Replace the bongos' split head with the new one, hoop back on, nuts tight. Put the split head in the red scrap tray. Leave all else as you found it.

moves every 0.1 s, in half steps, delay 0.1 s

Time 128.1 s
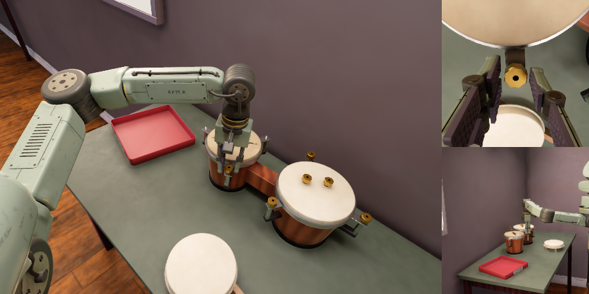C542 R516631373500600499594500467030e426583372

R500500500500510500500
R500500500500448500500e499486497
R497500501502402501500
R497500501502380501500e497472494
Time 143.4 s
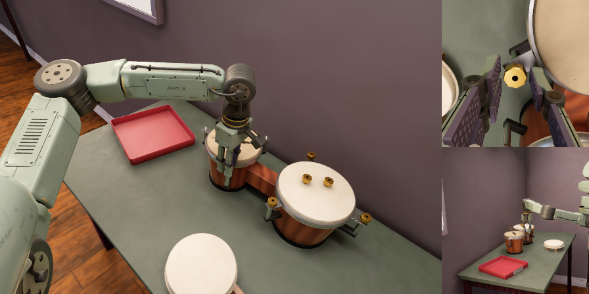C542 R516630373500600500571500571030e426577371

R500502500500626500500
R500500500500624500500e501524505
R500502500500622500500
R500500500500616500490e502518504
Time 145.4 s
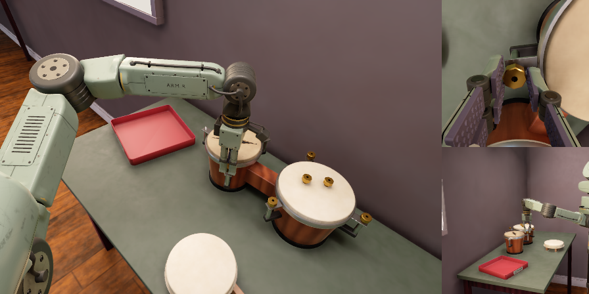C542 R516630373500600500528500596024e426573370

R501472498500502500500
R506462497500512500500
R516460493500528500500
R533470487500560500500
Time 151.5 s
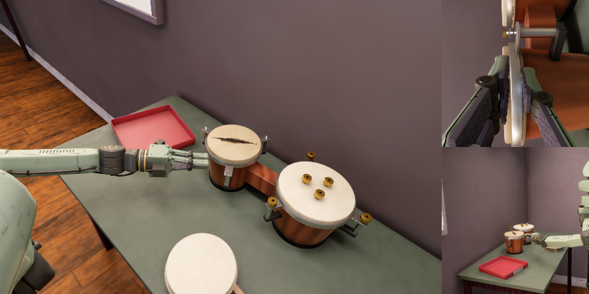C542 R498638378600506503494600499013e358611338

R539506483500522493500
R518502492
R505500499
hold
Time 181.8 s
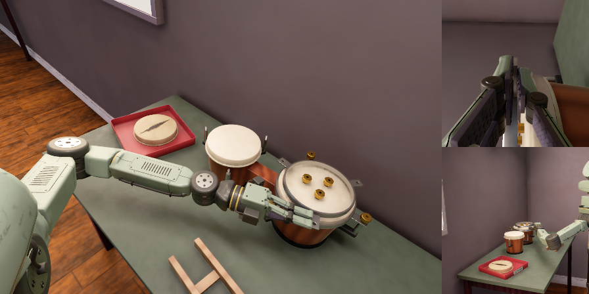C542 R558629331595500467499600499004e411627368

R500484500
hold
hold
R500500500504500498500
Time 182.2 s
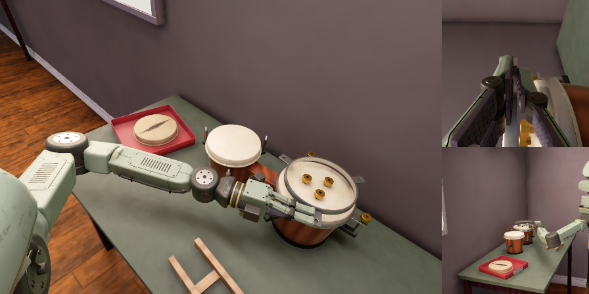C542 R558626331595500467499600499004e411624369

hold
hold
R484486504504504498500
R465476510504508498500
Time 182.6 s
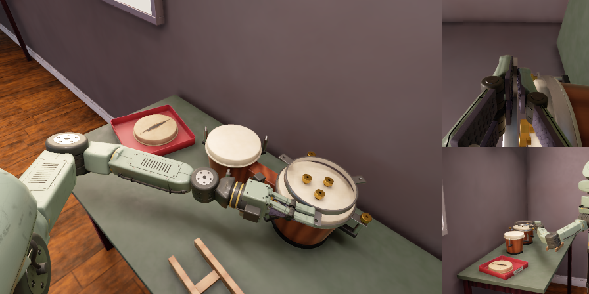C542 R558627331594500467500600500004e411624369

R443472523503510499500
R429478531501510498500
R420484544502508497500
R416488553
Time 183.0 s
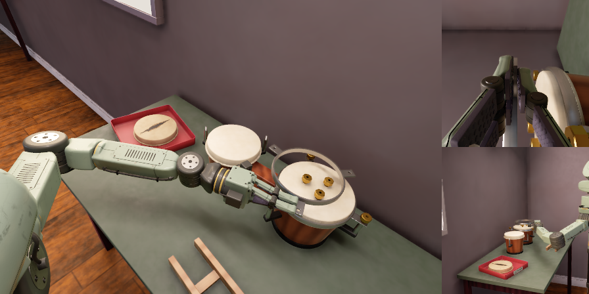C542 R545622336592500461500600500004e401622367

R420494560503498499500
R424498565503494499500e428512456
R429502568501492498500
R432506574501488498500
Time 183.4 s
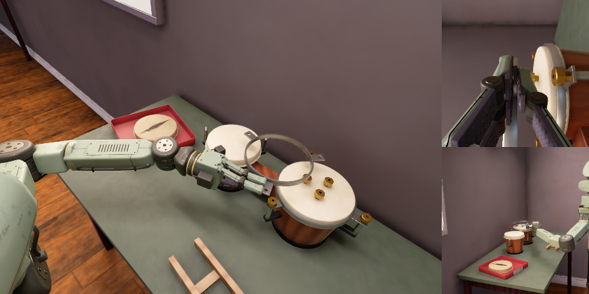C542 R529621349593501462500600501004e384623359

R437512577502484497500
R440516581502480497500
R448522574501480498500
R457528567503480499500
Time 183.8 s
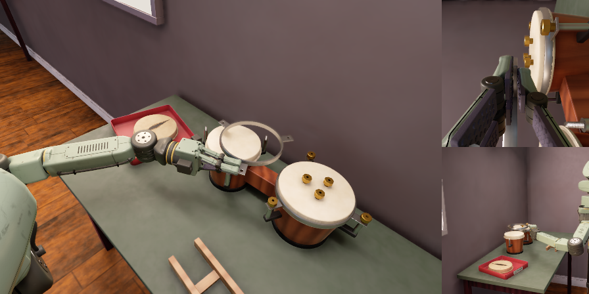C542 R516624365597499474501600500004e373627349

R469530549503484499500
R482526531503490499500
R495516513
R498506503503498499500
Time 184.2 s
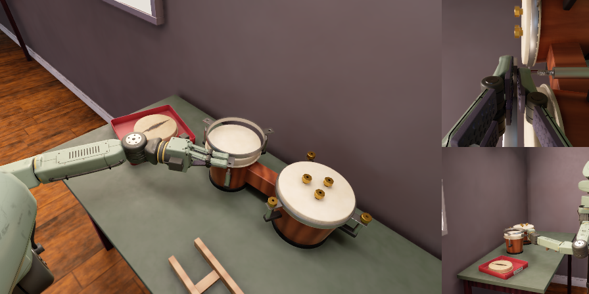C542 R510630374599500483500600500004e369631344

hold
hold
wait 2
R500500500
R500504500
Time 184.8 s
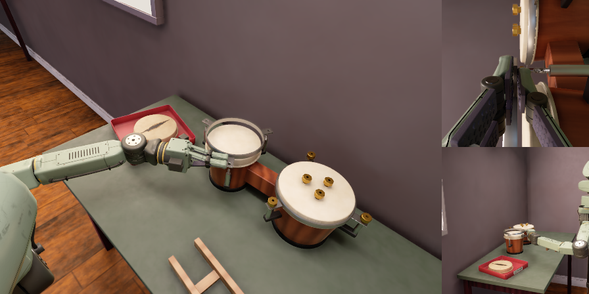C542 R510630374599500484500600500004e369631343

R500506500
R501508498503498499500
R501508498
R501508498
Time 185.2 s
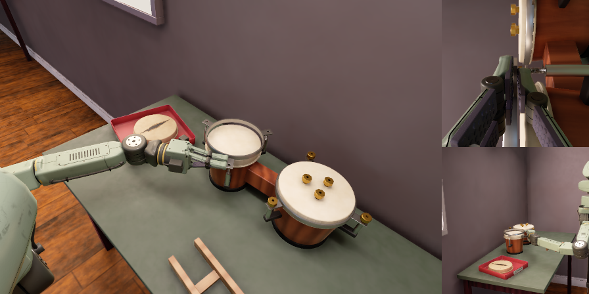C542 R510632374599500484500600500004e369632343

R500508500
R500510500
R500510500
R500510500
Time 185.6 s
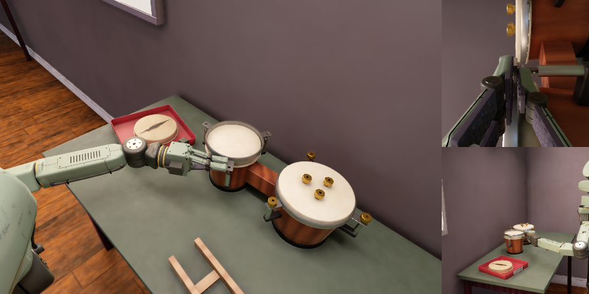C542 R510634374599500485500600500004e369633342

R500510500
R500510500
R500508500
R500508500
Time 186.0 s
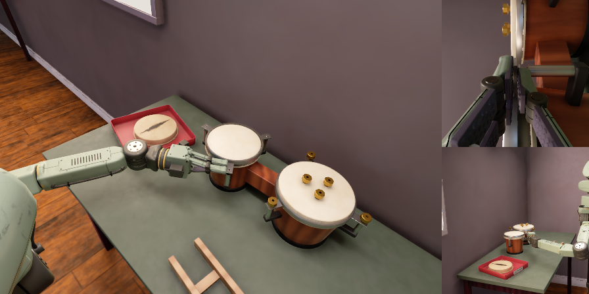C542 R510636374599500485500600500004e369635342

R500510500
R500510500
R500510500
R500510500
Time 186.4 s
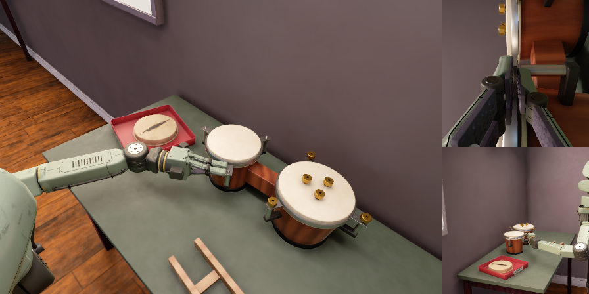C542 R510639374599500485500600500004e370636341

R500508500
R500500500503500499500
R500496500
hold
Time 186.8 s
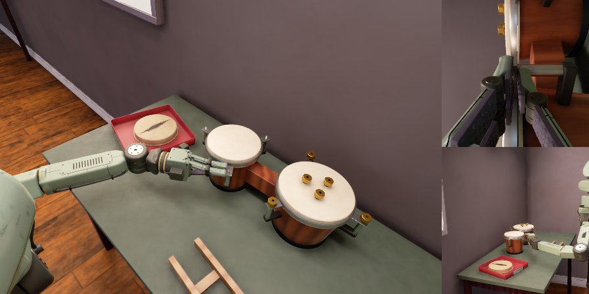C542 R510639374599499485501600501004e370637341

hold
hold
hold
R498496499503500499510
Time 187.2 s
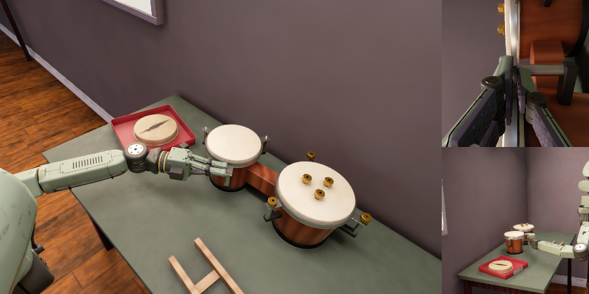C542 R510639374599500485500600501004e370637341

R497498498500500500507
hold
R497500501
R486498501501504503500
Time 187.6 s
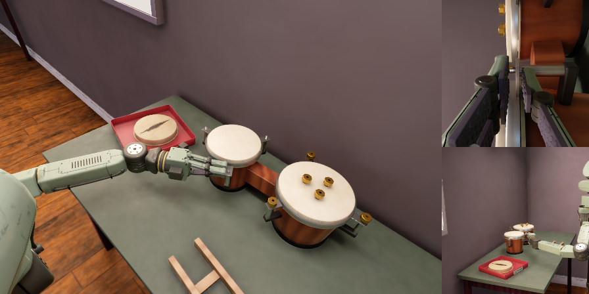C542 R510638374599500485500600500013e369636341

R474494497501510505500
R478484483504526516500
R494472466508540530527
R518464457515546543500
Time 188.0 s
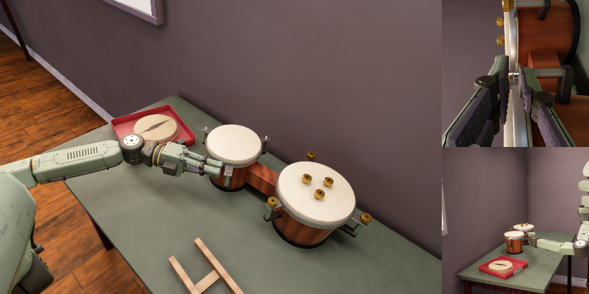C542 R506636372596508473492600503013e368630343

R538462455521544549500
R560464456527536553500
R575468458531526555500
R592468460535518555500
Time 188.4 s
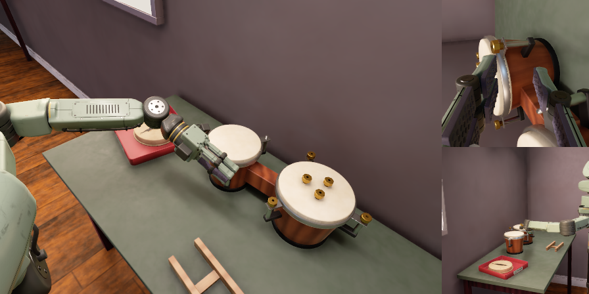C542 R515629362575546452462589525040e381596360

R603472465540512555500e667340518
R612474470540504555500e676388507
R619474474540498555500e690428498
R621478477537492551500e698464489
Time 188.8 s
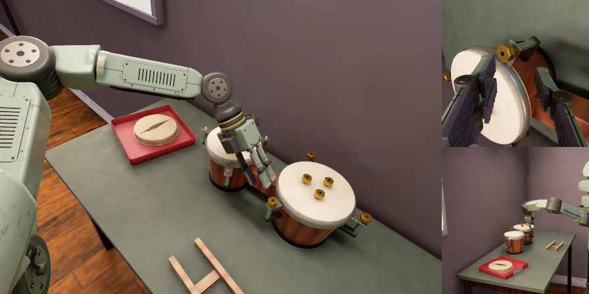C542 R536623355545582465434557549040e415564365

R624482481537488549500e706494478
R620488484533484547500e706518462
R611492488530482545500e700536442
R588498491523484536500e663542437
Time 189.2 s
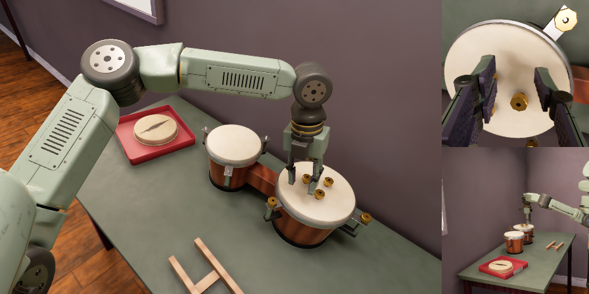C542 R562619351515598490416518552040e457561360

R559504494515488522500e610536448
R528506500507492511500e556522470
Re519510490
R500506504502500501500
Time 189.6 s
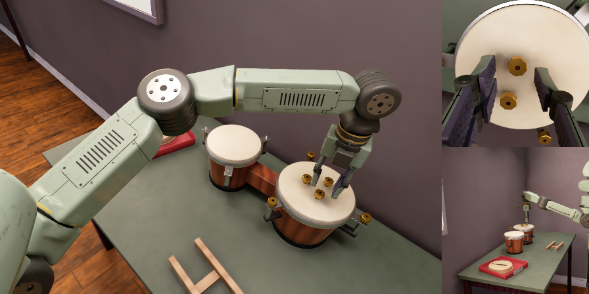C542 R573618350500600500411500546040e483568349

R499504502
R500506500500498500494
R499518502500488500500
R497534505500480500491
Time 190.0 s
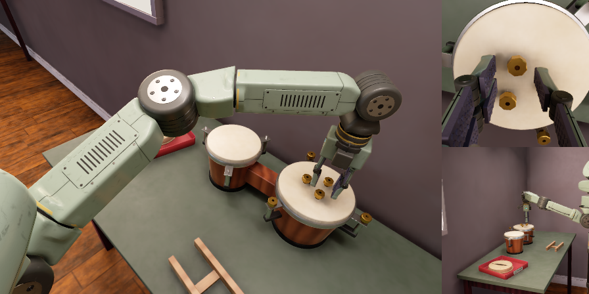C542 R573619350500600500411500545038e483568349

R497538505500482500500
R499532502500490500500
R500518500
hold
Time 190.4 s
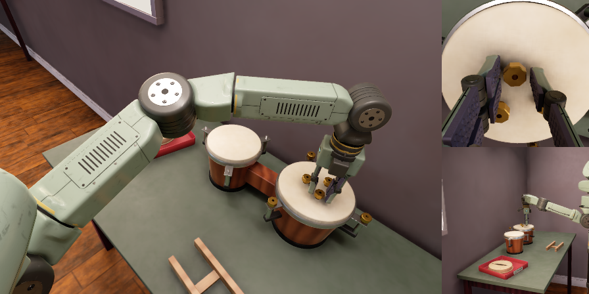C542 R572626350500600501407500536031e482570351

hold
R500500500500500500489
hold
hold
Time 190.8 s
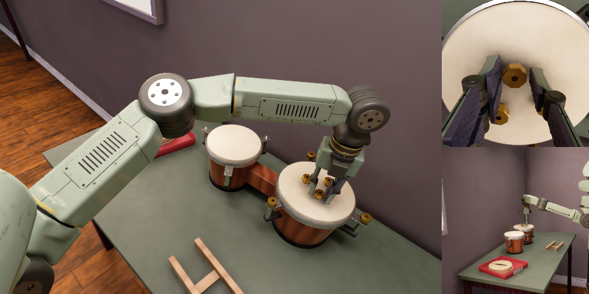C542 R572627351500600501407500536028e482571351

hold
hold
R500500500500500500494
hold
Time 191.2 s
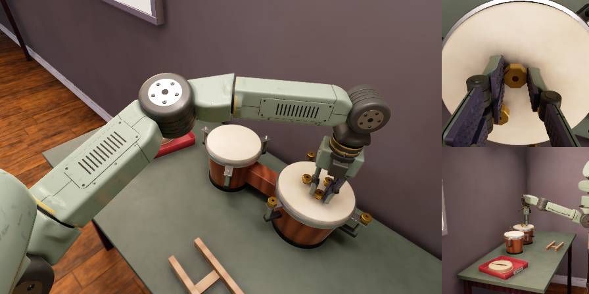C542 R572627350500600501407500536024e482571351

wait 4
R500502500
hold
hold
R500484500
R497466501
R484458507498494499500
R464464514498488499500
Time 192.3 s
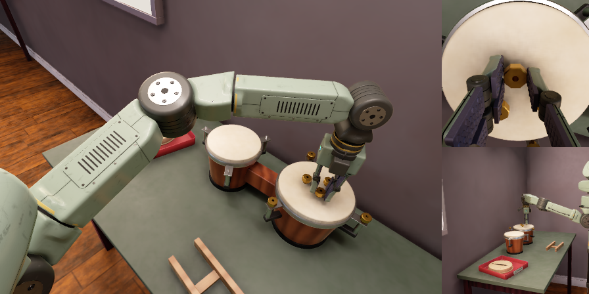C542 R572623351500600501407500536024e482569350

R437476526500482500500
R418486531500478500500e420494546
R405494538499472502500e408502551
R401500540499470502500e403502544
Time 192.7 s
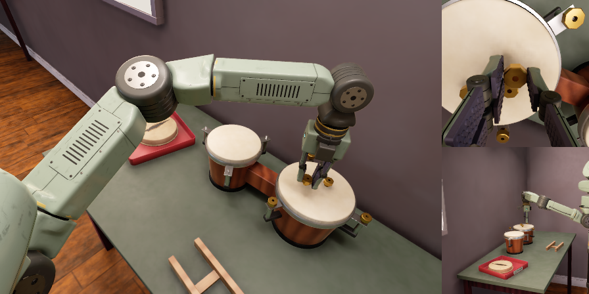C542 R561618355501600501403500524024e470565356

R399504539499472502500e403512541
R399506539499472502500e403516537
R397510542499470502500
R398514541497470501500
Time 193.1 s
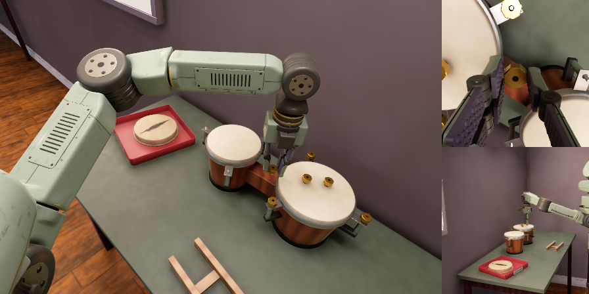C542 R540618363501600501400501504024e450567365

R406520536497472501500
R418524531499476502500
R443530523501484503500
R470530513499492502500
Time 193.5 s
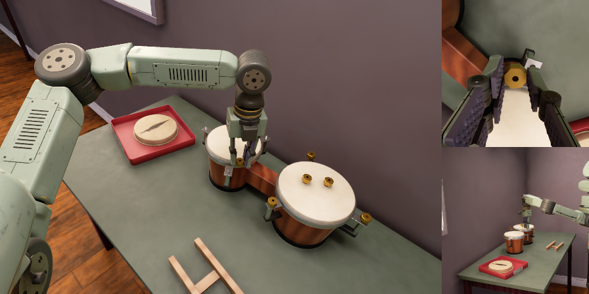C542 R520622371501600500401501484024e430567368

R488520505500496500500
hold
hold
hold
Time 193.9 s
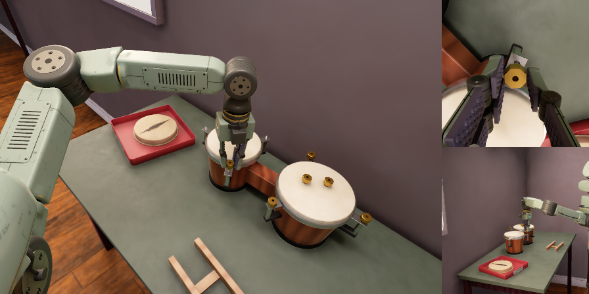C542 R516626373500600500402500479024e426569368

R500500500
R499504502
R499508502
R500510500
